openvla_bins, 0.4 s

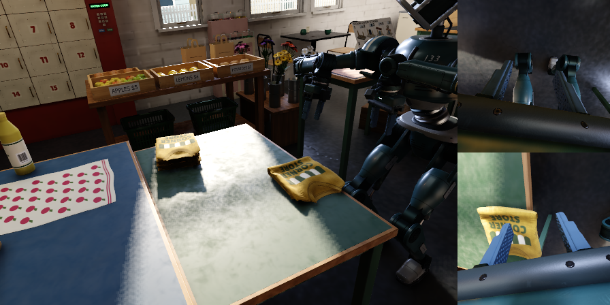R 323 -141 1171, -17 93 34, 80 -7 60, 63. L 516 -85 1013, 6 88 47, -27 -44 86, 60. Base. Camera 618, -7 -88 -47

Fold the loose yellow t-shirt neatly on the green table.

131 147 145 101 114 161 147 128 128 128 128 128 128 138 128 128 128
